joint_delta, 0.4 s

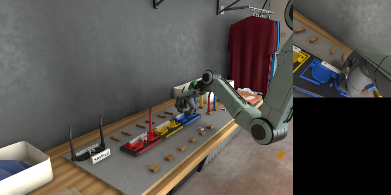R joints 3 10 113 12 -80 -14, 634 32 32, 12 4 -99, 96 23 12, 0, tips 22 43 127, 25 66 130, 8 54 76, -13 52 68. Torso joints 593. Base. Camera -265 715 436, 86 -44 -26, -47 -88 -5

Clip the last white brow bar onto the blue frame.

R501499498500503499503t500495500i499504500m500500500r500499501 B500500500
